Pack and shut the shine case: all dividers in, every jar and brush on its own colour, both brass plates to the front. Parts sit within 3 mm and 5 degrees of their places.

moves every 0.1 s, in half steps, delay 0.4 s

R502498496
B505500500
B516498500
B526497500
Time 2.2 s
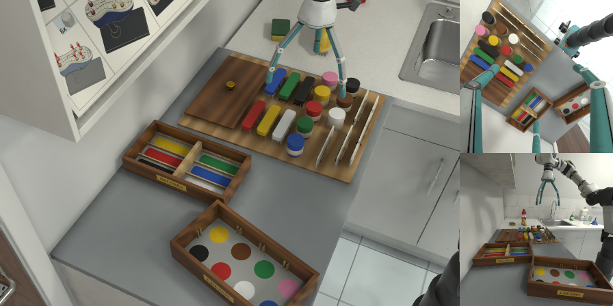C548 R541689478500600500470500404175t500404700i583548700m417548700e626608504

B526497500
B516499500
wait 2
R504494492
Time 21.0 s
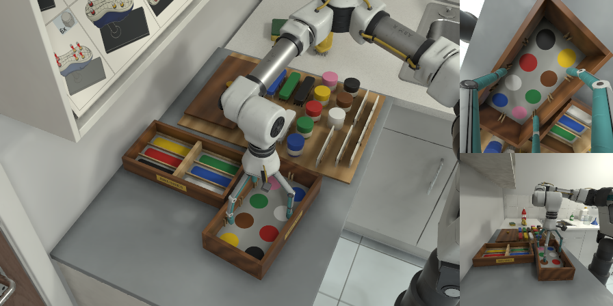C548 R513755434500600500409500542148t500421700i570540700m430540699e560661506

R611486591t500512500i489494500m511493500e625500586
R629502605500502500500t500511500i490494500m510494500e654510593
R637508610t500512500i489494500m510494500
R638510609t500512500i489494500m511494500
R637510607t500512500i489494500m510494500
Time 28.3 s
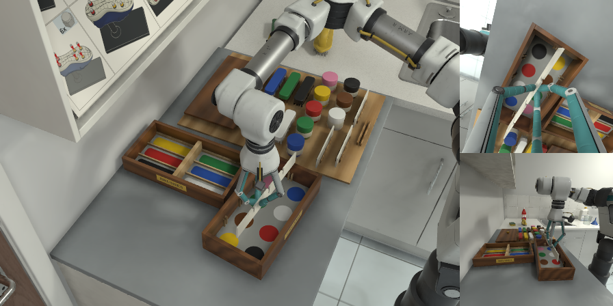C548 R511742426502600503416500554000t500493699i504504699m496504699e555654499

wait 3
R503498498
hold
R503498498
hold
hold
R502500496503500498500
R502502496508500497500e489490484
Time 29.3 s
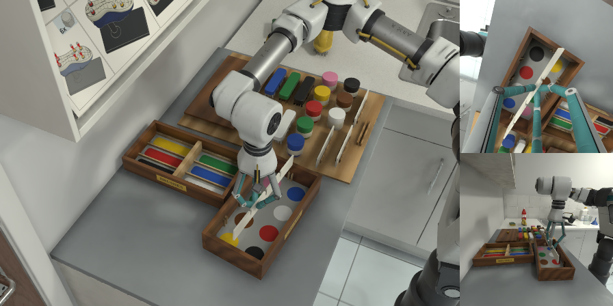C548 R510742425502600503416500554000t500493699i504504699m496504699e554655498

R501504494511500495500
R501504494512500496500
R501508494512500496500
R499508496511500498500
R499512496
R498516494
R500520493502500499500
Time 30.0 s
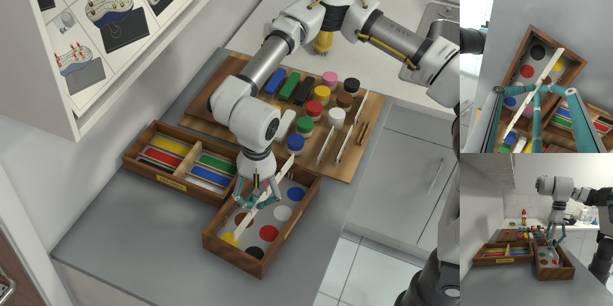C548 R511743425504600508416499554000t500493699i504504699m496504699e552653494

R500522493
R500526493
R499526496
R501520497
Rm524484487
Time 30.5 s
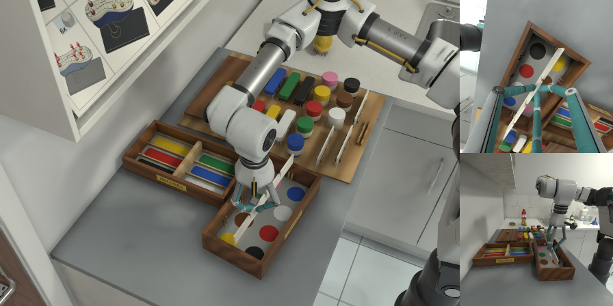C548 R510746424505599512416498554000t500493699i504504699m496504699e549654491

hold
hold
hold
hold
hold
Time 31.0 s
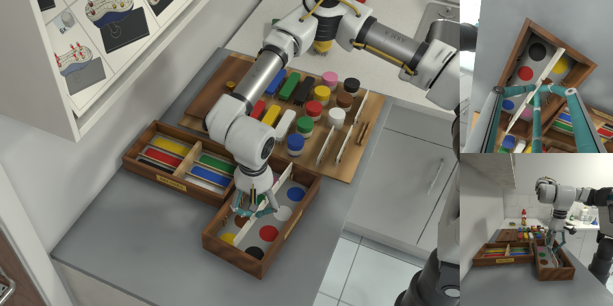C548 R510750424506599512416498554000t500493699i503504699m496504699e548657490

hold
R501498497500502500500
hold
hold
R501498494
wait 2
R501498497
hold
R503498501
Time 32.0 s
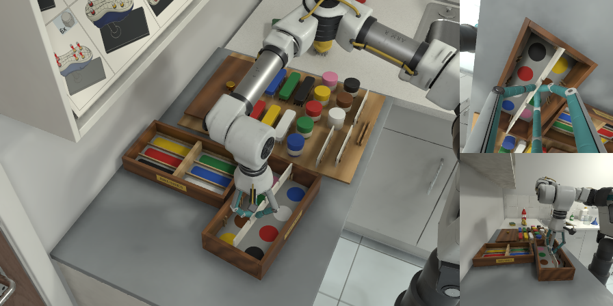C548 R510750424506599512416498554000t500493699i503504699m496504699e548657490

R502498499501502502500
hold
hold
hold
R501508497
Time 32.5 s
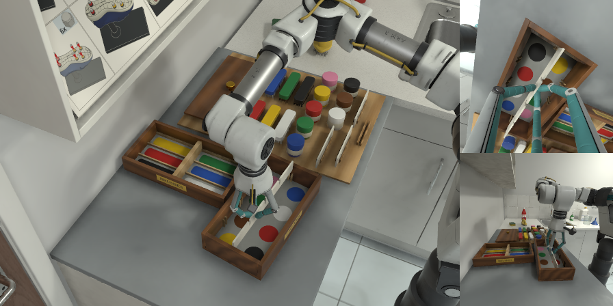C548 R510750424506599512416498554000t500493699i503504699m496504699e548657490

R501520497
R501534497
R501544497
R502546499
R503542498t500517494i482488491m518488491
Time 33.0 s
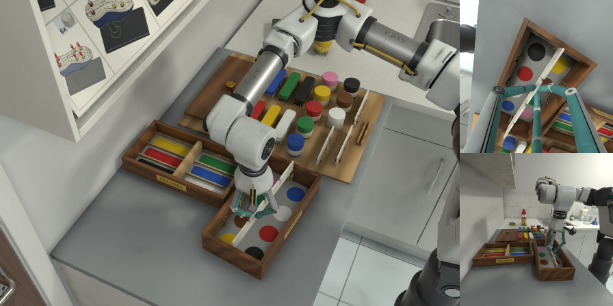C548 R510751424505599512416497555000t500493699i503504699m496504699e548657490

R503528498t500506498i494496497m506496497
Rt500499500i501500500m499500500
Rt500499500i501501500m499500500
Rt500498500i501500500m499500500
R502500499t500498500i501500500m498501500
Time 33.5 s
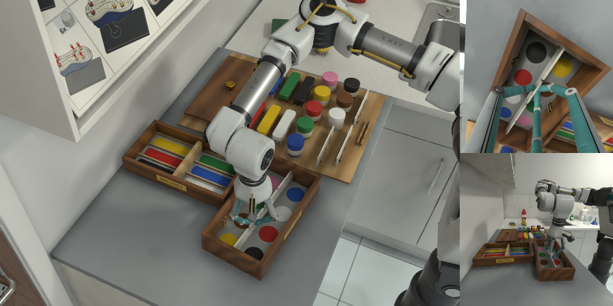C548 R510759424505599512417498555000t500493699i503504699m496504699e547661490

R502498499t500495500i504502500m495502500
Ri506502500m494502500
hold
Ri503500500m498500500
hold
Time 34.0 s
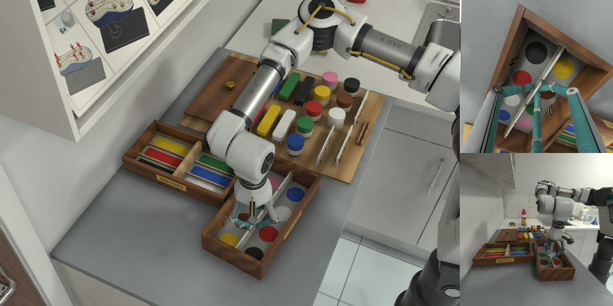C548 R510761424505599512417497555006t500490699i506506699m494506699e547662490

hold
R501478497
R503456501t500501500m500499500
R511430509
R525418529500498500500e537456540
R550430562497496499500e567458573
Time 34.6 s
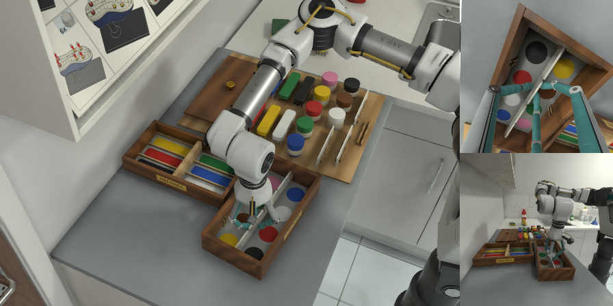C548 R510761424505599512417497555016t500485700i512507699m488508699e547662490

R575454599496494501500
R594478622493494500500
R605490634493494500500
R607496637494494502500e669514621
R606498636494492502500e680520606
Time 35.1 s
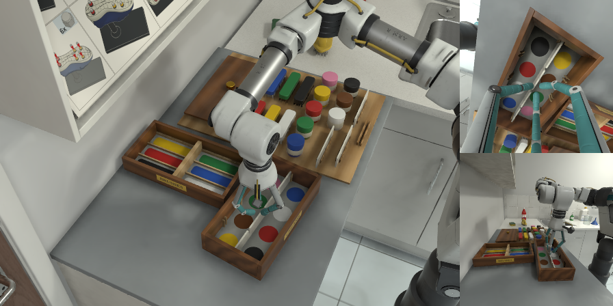C548 R513749429505599512416497554015t500486699i512507699m488507699e552656495

R607502633494492502500e697532595
R607506633494492502500e709542577
R608514635496492501500
R604518633496492501500
R598522624496494501500
